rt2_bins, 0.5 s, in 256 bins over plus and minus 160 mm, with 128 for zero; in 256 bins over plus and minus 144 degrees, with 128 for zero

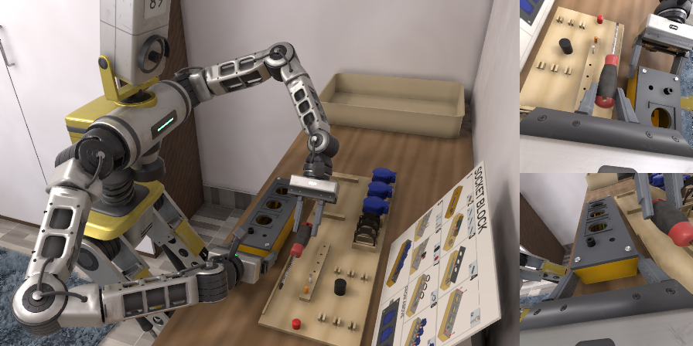R 375 -119 31, 4 93 -38, 100 -4 0, 95. L 485 -56 72, -2 -67 -74, -100 4 0, 32. Base. Camera 675 -836 707, -31 80 -51, 94 34 -4

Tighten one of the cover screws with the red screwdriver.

0 128 128 128 128 128 128 57 124 193 189 129 116 116 255 128 128 128
